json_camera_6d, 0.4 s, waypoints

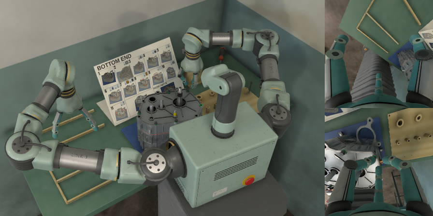R 126 -110 1644, 0 71 71, 98 12 -12, 19, tips 0 -18 146, 15 9 147, -15 8 146. L -320 55 1342, 0 71 71, -24 -69 69, 142, tips 0 82 146, 71 -41 147, -71 -41 147. Base. Camera 1295, 0 -71 -70
{"right": {"position": [0.126, -0.110, 1.644], "rotation": [0.174, -0.694, 0.698, 0.985, 0.124, -0.122], "gripper": 0.019, "thumb": [0.000, -0.018, 0.146], "index": [0.015, 0.009, 0.147], "middle": [-0.015, 0.008, 0.146]}, "left": {"position": [-0.320, 0.055, 1.342], "rotation": [-0.970, 0.170, -0.172, -0.242, -0.686, 0.687], "gripper": 0.142, "thumb": [0.000, 0.082, 0.146], "index": [0.071, -0.041, 0.147], "middle": [-0.071, -0.041, 0.147]}, "base": [0.000, 0.000, 0.000]}

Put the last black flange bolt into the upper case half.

{"right": {"position": [0.277, -0.148, 1.715], "rotation": [0.175, -0.694, 0.698, 0.985, 0.125, -0.122], "gripper": 0.019, "thumb": [0.000, -0.017, 0.146], "index": [0.015, 0.009, 0.147], "middle": [-0.015, 0.008, 0.146]}, "left": {"position": [-0.319, 0.054, 1.342], "rotation": [-0.970, 0.170, -0.172, -0.242, -0.686, 0.687], "gripper": 0.142, "thumb": [0.000, 0.082, 0.147], "index": [0.071, -0.041, 0.147], "middle": [-0.071, -0.041, 0.147]}, "base": [0.000, 0.000, 0.000]}
